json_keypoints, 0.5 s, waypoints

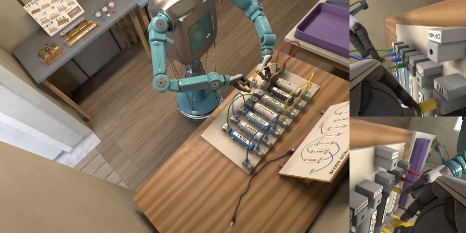R 560 -102 144, 87 14 -48, -17 99 -1, 2, tips 16 34 124, 16 59 125, 6 45 63. L 599 39 109, 75 -14 -65, 19 98 0, 0, tips 15 -36 125, 16 -53 126, 7 -43 70. Base. Camera 872 -740 1147, -45 21 -87, 70 69 -20
{"right": {"points": [456.3, -118.9, 200.9, 562.3, -113.0, 143.8, 558.6, -90.9, 143.5], "thumb": [15.6, 34.4, 124.3], "index": [15.7, 58.7, 125.2], "middle": [6.4, 45.0, 62.8]}, "left": {"points": [508.9, 56.2, 186.2, 600.8, 48.8, 108.7, 597.0, 29.2, 108.7], "thumb": [14.7, -35.8, 125.4], "index": [16.2, -53.4, 126.1], "middle": [6.6, -43.3, 69.6]}, "base": [0.0, 0.0, 0.000]}

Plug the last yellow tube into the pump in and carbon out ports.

{"right": {"points": [456.6, -118.7, 200.8, 562.4, -111.7, 143.7, 559.0, -92.0, 143.4], "thumb": [17.8, 51.4, 118.4], "index": [18.6, 43.3, 119.2]}, "left": {"points": [508.6, 59.4, 174.7, 600.5, 52.2, 97.2, 596.7, 32.5, 97.2], "thumb": [15.9, -50.0, 121.2], "index": [18.3, -39.9, 121.5], "middle": [6.6, -43.3, 64.7]}, "base": [0.1, -0.2, 0.000]}
